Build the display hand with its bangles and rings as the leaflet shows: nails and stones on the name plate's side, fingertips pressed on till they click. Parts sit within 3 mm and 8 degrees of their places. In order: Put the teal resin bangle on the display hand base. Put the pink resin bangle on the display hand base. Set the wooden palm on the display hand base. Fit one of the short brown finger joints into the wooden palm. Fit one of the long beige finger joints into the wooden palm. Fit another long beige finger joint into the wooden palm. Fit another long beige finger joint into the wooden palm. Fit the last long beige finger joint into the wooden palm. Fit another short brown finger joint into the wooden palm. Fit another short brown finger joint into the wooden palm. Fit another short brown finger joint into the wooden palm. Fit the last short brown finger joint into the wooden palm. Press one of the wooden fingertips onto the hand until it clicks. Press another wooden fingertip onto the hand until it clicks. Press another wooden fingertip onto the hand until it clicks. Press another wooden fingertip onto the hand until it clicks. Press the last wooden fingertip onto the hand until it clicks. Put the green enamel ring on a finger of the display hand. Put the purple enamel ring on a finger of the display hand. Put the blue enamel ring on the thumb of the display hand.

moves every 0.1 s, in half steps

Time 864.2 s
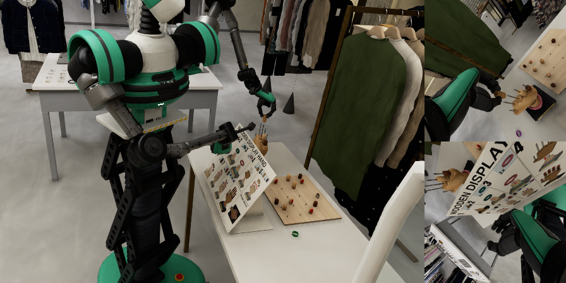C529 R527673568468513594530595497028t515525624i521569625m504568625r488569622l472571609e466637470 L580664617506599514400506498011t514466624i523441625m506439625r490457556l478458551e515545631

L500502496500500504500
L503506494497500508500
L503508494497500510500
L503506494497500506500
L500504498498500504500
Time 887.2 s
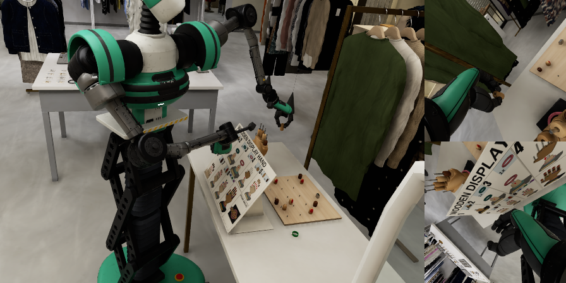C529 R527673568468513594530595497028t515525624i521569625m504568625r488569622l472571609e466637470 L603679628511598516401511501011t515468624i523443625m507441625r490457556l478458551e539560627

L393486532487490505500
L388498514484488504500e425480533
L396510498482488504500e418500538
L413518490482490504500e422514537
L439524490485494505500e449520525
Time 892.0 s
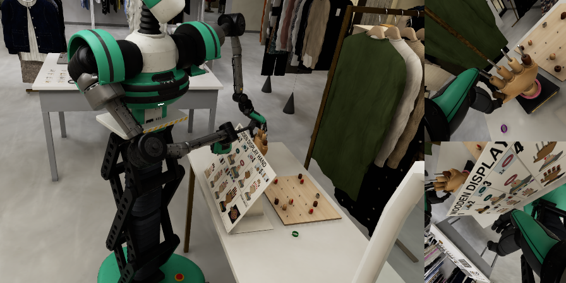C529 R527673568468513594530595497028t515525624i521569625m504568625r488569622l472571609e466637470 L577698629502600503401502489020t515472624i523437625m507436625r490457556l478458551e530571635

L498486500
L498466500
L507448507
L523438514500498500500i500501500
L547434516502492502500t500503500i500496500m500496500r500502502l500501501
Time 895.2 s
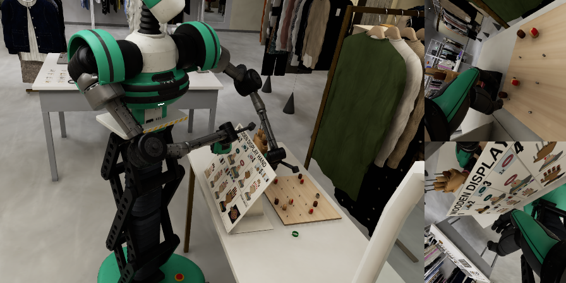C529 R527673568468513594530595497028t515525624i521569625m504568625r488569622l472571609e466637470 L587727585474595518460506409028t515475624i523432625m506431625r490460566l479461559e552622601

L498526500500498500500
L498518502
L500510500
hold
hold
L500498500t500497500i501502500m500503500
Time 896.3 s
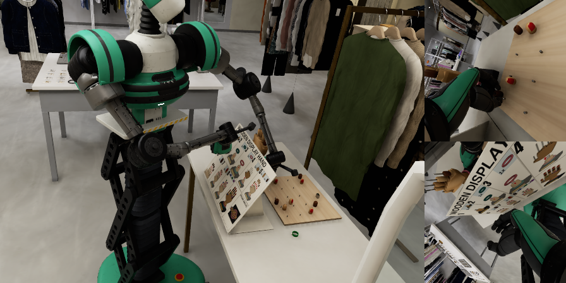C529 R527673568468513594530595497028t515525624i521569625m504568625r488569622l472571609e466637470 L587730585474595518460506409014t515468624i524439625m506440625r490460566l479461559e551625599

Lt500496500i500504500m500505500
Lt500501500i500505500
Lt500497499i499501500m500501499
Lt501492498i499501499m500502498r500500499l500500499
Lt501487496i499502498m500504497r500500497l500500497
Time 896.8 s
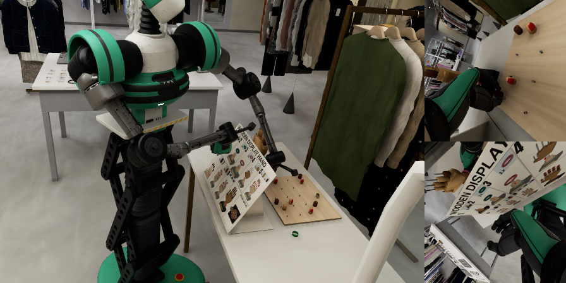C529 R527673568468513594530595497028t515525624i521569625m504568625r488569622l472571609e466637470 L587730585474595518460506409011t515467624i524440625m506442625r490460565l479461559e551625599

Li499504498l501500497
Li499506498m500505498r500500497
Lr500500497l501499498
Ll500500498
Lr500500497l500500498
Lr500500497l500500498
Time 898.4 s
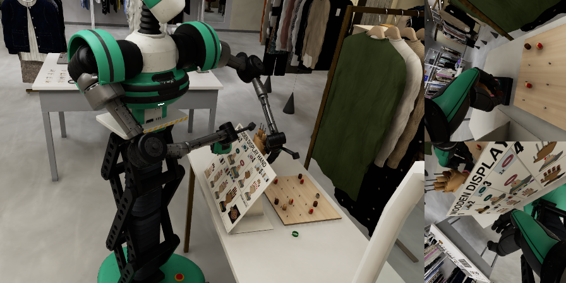C529 R527673568468513594530595497028t515525624i521569625m504568625r488569622l472571609e466637470 L587705585477595521449506414010t515466624i524440625m506442625r490457556l478458551e554607611

L497386512500526502500
L496394524500530502500
L493408533500534502500
L490426541500538500500
L489444549502540500500
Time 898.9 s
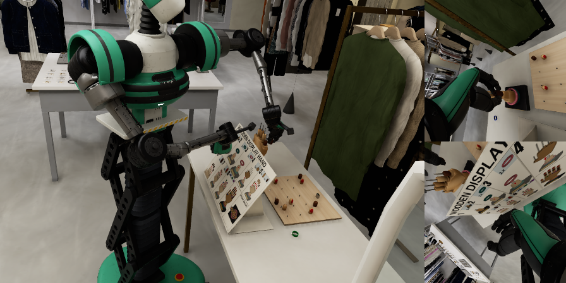C529 R527673568468513594530595497028t515525624i521569625m504568625r488569622l472571609e466637470 L586681591483595526427506431010t515466624i524440625m506442625r490457556l478458551e550581621

L489460551502538502500e466410519
L489474547500534502500
L490484537500526500500
L494490526500516500500
L497494514500508502500
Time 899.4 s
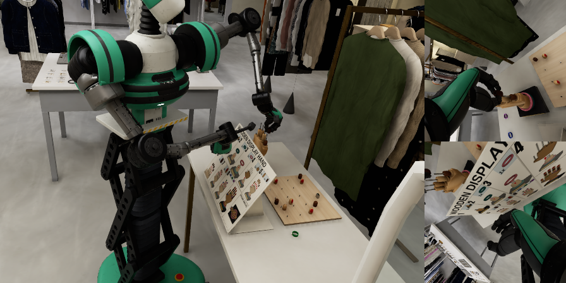C529 R526673568468513594530595497028t515525624i521569625m504568625r488569622l472571609e466637470 L584675601490595530412506453010t515466624i524440625m506442625r490457556l478458551e544564624

hold
L500498502500502500500
hold
hold
hold
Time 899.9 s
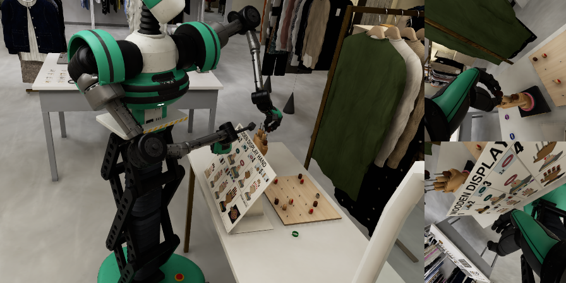C529 R527673568468513594530595497028t515525624i521569625m504568625r488569622l472571609e466637470 L584674602491595530411506454010t515466624i524440625m506442625r490457556l478458551e543563624

L498504502494500497500
L498506504488500497500
L495506506484500497500
L496504504484500496500
L494506503486500499500
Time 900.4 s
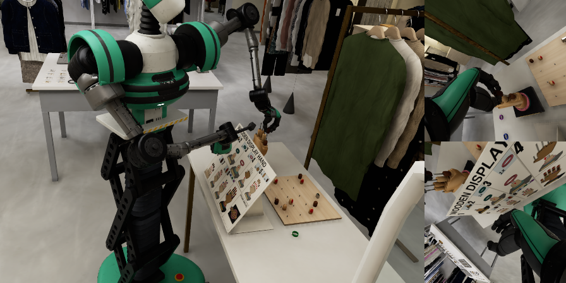C529 R527673568468513594530595497028t515525624i521569625m504568625r488569622l472571609e466637470 L583676603493598520411503454010t515466624i524440625m506442625r490457556l478458551e541560625

L498504502492500499500
L500502502496500500500
L500502498
L500506500
L500510500
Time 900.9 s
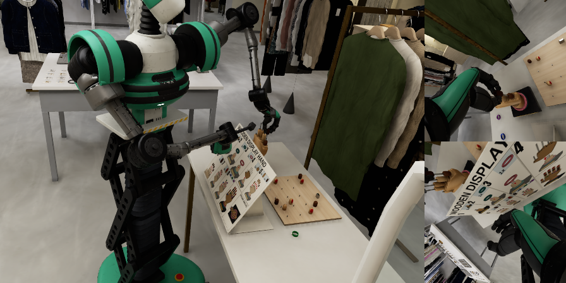C529 R527673568468513594530595497028t515525624i521569625m504568625r488569622l472571609e466637470 L583677603493598517411502454010t515466624i524440625m506442625r490457556l478458551e541559625

L500512500
L500510500
hold
hold
L498500498
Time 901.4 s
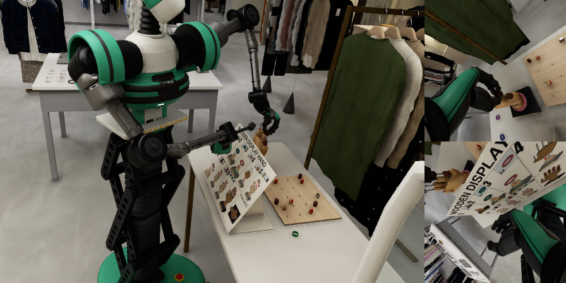C529 R527673568468513594530595497028t515525624i521569625m504568625r488569622l472571609e466637470 L583679603493598517411502454009t515465624i524440625m506442625r490457556l478458551e542561625

hold
hold
L500500500
L500504500
L500518500
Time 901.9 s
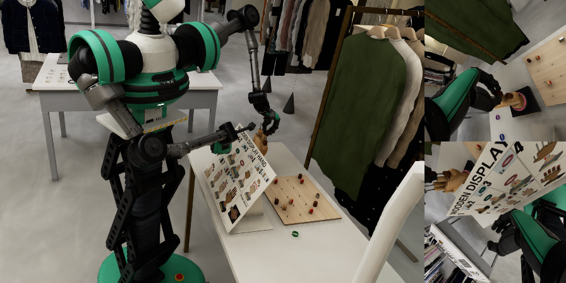C529 R527673568468513594530595497028t515525624i521569625m504568625r488569622l472571609e466637470 L583680603493598517411502454009t515465624i524440625m506442625r490457556l478458551e542561625

L500534500
L500536500
L500528498
L500514498
hold
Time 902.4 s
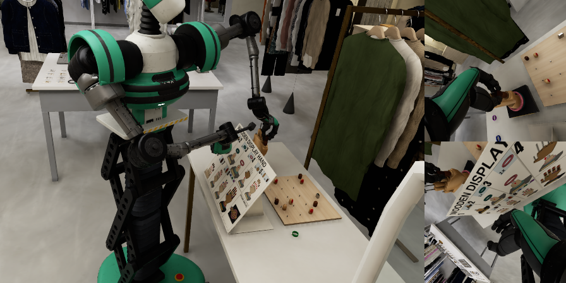C529 R527673568468513594530595497028t515525624i521569625m504568625r488569622l472571609e466637470 L583686603493598517411502454009t515466624i524440625m506442625r490457556l478458551e545568625

L498500500
hold
hold
Lt501493498i499504499m500503499
Lt500498500i500501500m500501500
L500498500t500501500i500499500m500499500
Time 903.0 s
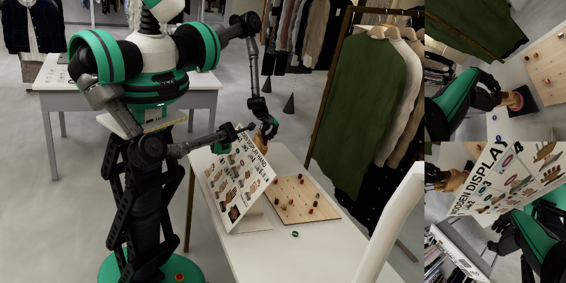C529 R527673568468513594530595497028t515525624i521569625m504568625r488569622l472571609e466637470 L583686603493598517411502454011t515467624i524440625m506441625r490457556l478458551e545567625

Lt500501500i500499500m500499500
Lt500502500i500498500m500498500
Lt500502500i500497500m500497500
Lt500503500i500497500m500497500
Lm500496500r500501502l500501501
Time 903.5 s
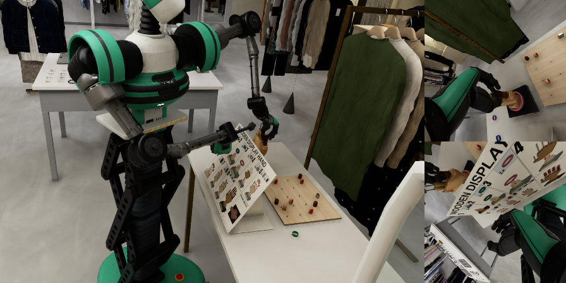C529 R527673568468513594530595497028t515525624i521569625m504568625r488569622l472571609e466637470 L583686603493598517411502454018t514470624i524436625m506437625r490457556l478458551e545567625

Lr500503503l501502503
Lt501501500i500499500r500502506l501502506
Lr500501504
Lt500501500r500500503
Lr500500502l500500502
L500498500r500500502l500500502
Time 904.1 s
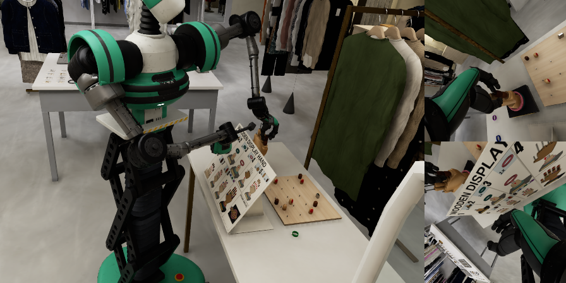C529 R527673568468513594530595497028t515525624i521569625m504568625r488569622l472571609e466637470 L583686603493598517411502454021t515471624i524435625m506435625r490460563l479461558e545567625

L500492500r500500502
L500474500r500500502l500500501
L500456498500502500500r500500502
L500446498500512500500
L498452496498524502500t500503500i500497500m500497500
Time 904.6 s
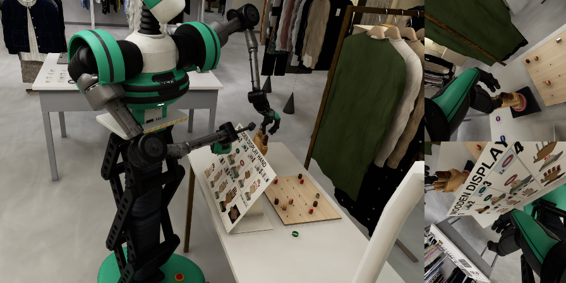C529 R527673568468513594530595497028t515525624i521569625m504568625r488569622l472571609e466637470 L583677602494598518409502459021t515471624i524435625m506435625r490460566l478461559e542561625

L501472488498534502500
L502494476496538502500t500503500m500497500
L505510468496538502500
L507514467496538502500
L507516467496538502500
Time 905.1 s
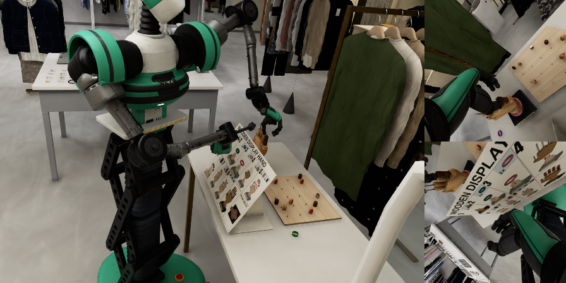C529 R527673568468513594530595497028t515525624i521569625m504568625r488569622l472571609e466637470 L584677596498599516401499490028t515475624i524432625m506432625r490460566l478461559e539556624

L507514467496540502500
L505514466496540502500
L505516466496540502500
L507516467496538502500
L507516465496538502500
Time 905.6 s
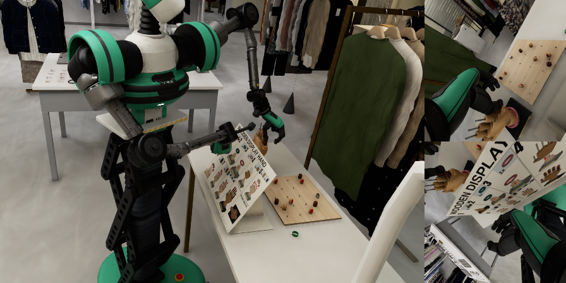C529 R527673568468513594530595497028t515525624i521569625m504568625r488569622l472571609e466637470 L586681587501599513403498524028t515475624i524432625m506431625r490460566l478461559e541559625

L507514465496540502500
L507514465496540502500
L507514467496538502500
L505516466496538502500
L507516467496538502500
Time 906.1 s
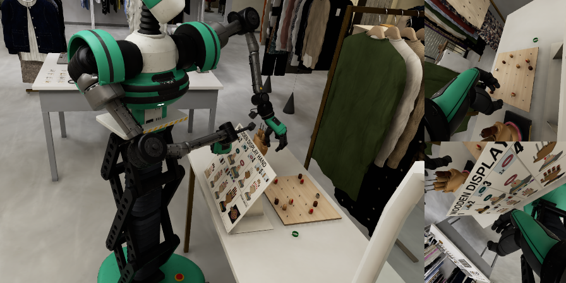C529 R527673568468513594530595497028t515525624i521569625m504568625r488569622l472571609e466637470 L588685578503600509417497555028t515475624i524432625m506431625r490460566l478461559e543564625

L507516467496540502500
L509514465496540502500
L507514467498538502500
L507514465498538502500
L507514465496540502500
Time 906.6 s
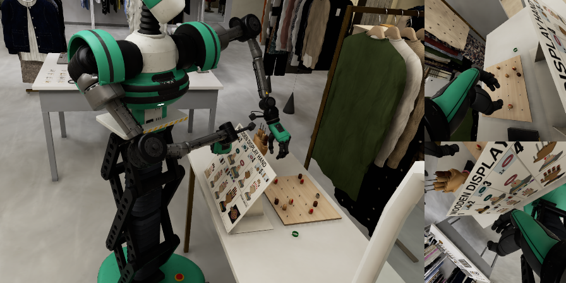C529 R527673568468513594530595497028t515525624i521569625m504568625r488569622l472571609e466637470 L589689570504600505440498580028t515475624i524432625m506431625r490460566l478461559e545571625

L507516465496540502500
L507516467496538502500
L507516467496538502500
L507514465496538502500
L507514465496540502500
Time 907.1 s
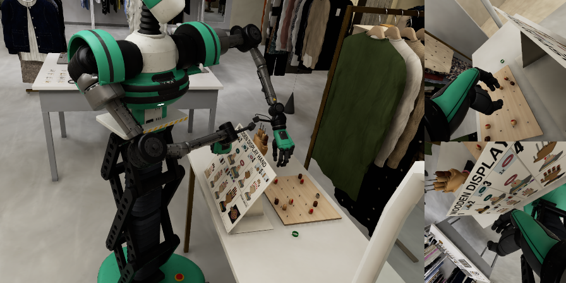C529 R527673568468513594530595497028t515525624i521569625m504568625r488569622l472571609e466637470 L591693561503600501470500596028t515475624i524432625m506431625r490460566l478461559e547581624

L507514465496540504500
L507514465496538504500
L507514465498538502500
L509514465498538502500
L507516467498538502500
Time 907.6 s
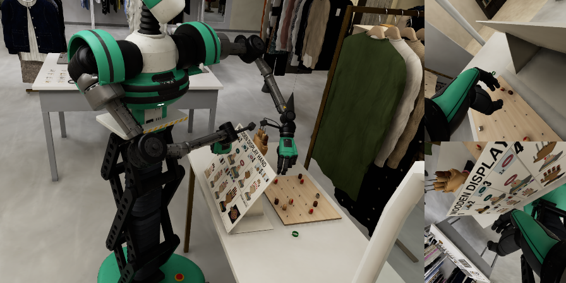C529 R527673568468513594530595497028t515525624i521569625m504568625r488569622l472571609e466637470 L593697552500600497504503600028t515475624i524432625m506431625r490460566l478461559e553590619

L507524467496538502500
L507536467496538502500
L507562469498534502500e526564440
L506582474498528502500e523572430
L503584484498518500500
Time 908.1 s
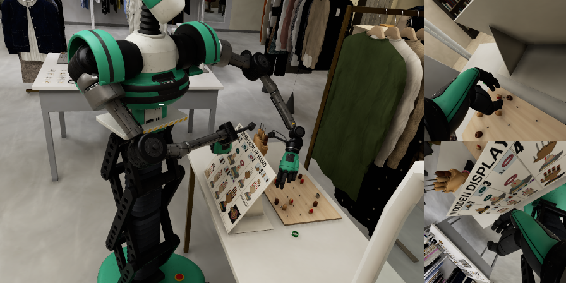C529 R527673568468513594530595497028t515525624i521569625m504568625r488569622l472571609e466637470 L594711544497600494532507594028t515475624i524432625m506431625r490460566l478461559e558605606

L501570494
L500548500
L500528500
L500512500
L500504500
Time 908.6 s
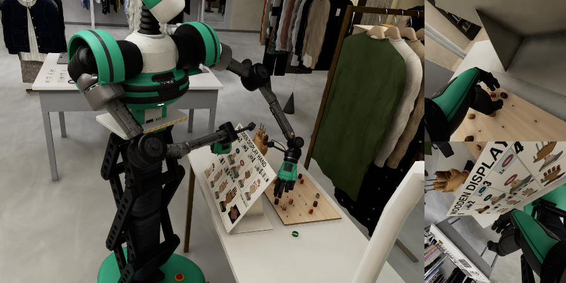C529 R527673568468513594530595497028t515525624i521569625m504568625r488569622l472571609e466638470 L594721544498600494533507594028t515475624i524432625m506431625r490460566l478461559e558614598

hold
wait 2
L499514494502502500500
L497530490
L497538490
L499534494500500500500
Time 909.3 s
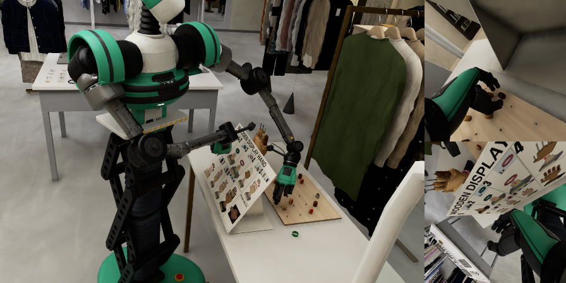C529 R527673568468513594530595497028t515525624i521569625m504568625r488569622l472571609e466638470 L594726543498600495534506594028t515475624i524432625m506431625r490460566l478461559e558618594

L498526498
L498520500
hold
hold
hold
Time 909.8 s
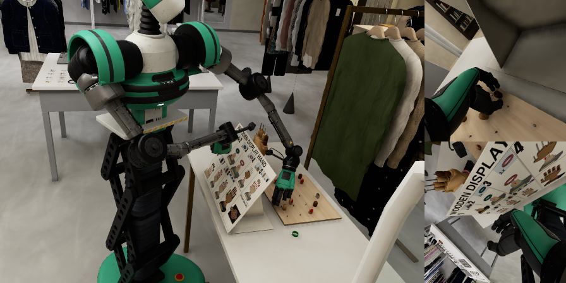C529 R527673568468513594530595497028t515525624i521569625m504568625r488569622l472571609e466638470 L594730542498600494534506594028t515475624i524432625m506431625r490460566l478461559e557622591

Lt500495500i500505500m500505500
hold
Lt500495500i500505500m500505500
L500500500t500496500i500505500m500505500
Lt500497500i500505500m500505500
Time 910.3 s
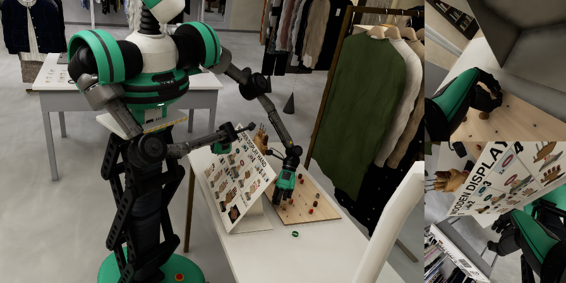C529 R527673568468513594530595497028t515525624i521569625m504568625r488569622l472571609e466638470 L594730542498600495534506594015t515469624i524439625m506439625r490460566l478461559e557622591

Lt500497500i500505500m500505500
Lt500496500i500504500m500505500
Lt500498499i499501499m500501499
Lt501493498i499502499m500502498r500500498l501500499
Lt501489496i499504498m500504497r500500497l501500497
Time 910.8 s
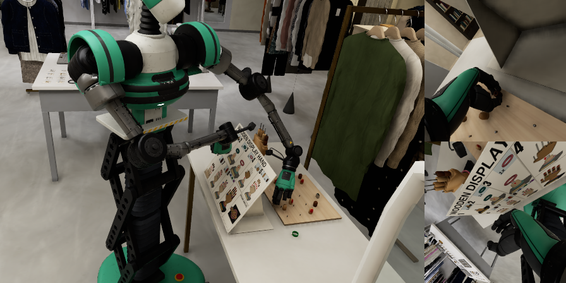C529 R527673568468513594530595497028t515525624i521569625m504568625r488569622l472571609e466638470 L594730542498600495534506594011t515467624i524441625m506441625r490460565l479461559e557622591

hold
Lt501490497i499506498r500500497l501500497
Lm499505498r500500497
Ll500500498
Lr500500497l500500498
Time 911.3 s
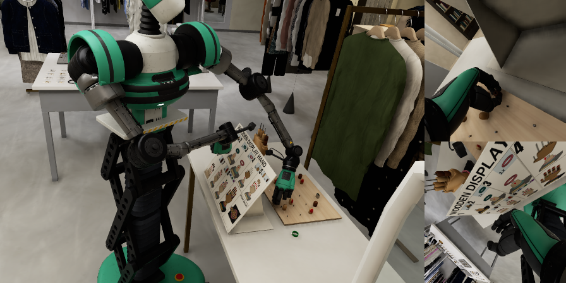C529 R527673568468513594530595497028t515525624i521569625m504568625r488569622l472571609e466638470 L594730542498600495534506594009t515466624i524442625m506442625r490460561l479461555e557622591

L500498500
L500490500m500504499r500499497l500499498
L500480500500498500500
L500466502500492500500
L497458508500482500500r499499499l500499499
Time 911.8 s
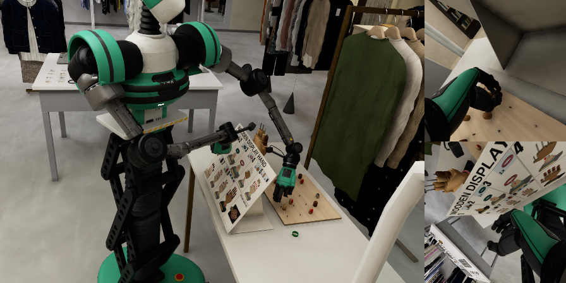C529 R527673568468513594530595497028t515525624i521569625m504568625r488569622l472571609e466638470 L594725543498600495531506595009t515466624i524442625m506443625r490459557l479460552e557619594

L494450526500472500500
L488448545500464500500
L487446557498460500500r500499499l500499499
L486446561498460500500
L488446561498462502500
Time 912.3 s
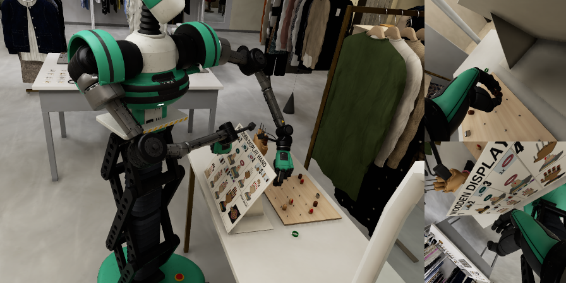C529 R527673568468513594530595497028t515525624i521569625m504568625r488569622l472571609e466638470 L592712555500600494500506600009t515466624i524442625m506442625r490458556l478458551e555602613

L488448561500462502500
L486448561500460500500
L486448559498460500500
L488446561498460500500
L488446561498462500500
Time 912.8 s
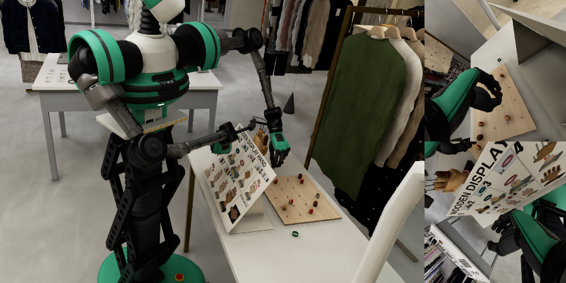C529 R527673568468513594530595497028t515525624i521569625m504568625r488569622l472571609e466638470 L589699570502600494466506594009t515466624i524442625m506442625r490458556l478458551e549583623

L488446561500460500500
L488448561500460500500
L486448561500460500500
L486448561500460500500
L486448559500460500500
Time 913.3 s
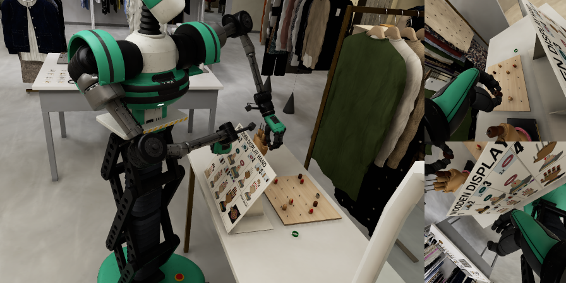C529 R527673568468513594530595497028t515525624i521569625m504568625r488569622l472571609e466638470 L586685585504600496436506577009t515466624i524442625m506442625r490458556l478458551e536569631

L486448561498460500500
L486448561498460502500
L486448561500460502500
L486448559500462500500
L487450557500462500500
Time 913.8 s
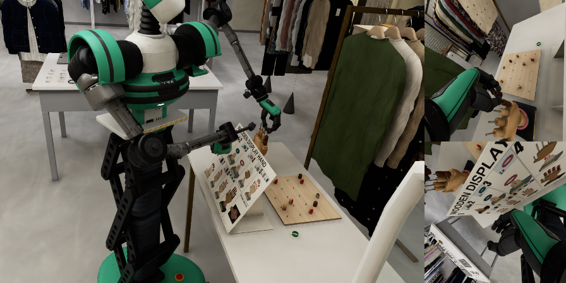C529 R527673568468513594530595497028t515525624i521569625m504568625r488569622l472571609e466638470 L583672601505600497414506551009t515466624i524442625m506442625r490458556l478458551e514563639

L487458553500464500500
L490470545500470500500e427512509
L493490529500482500500e455514506
L497508514500492502500e484520504
L500514502e491522505
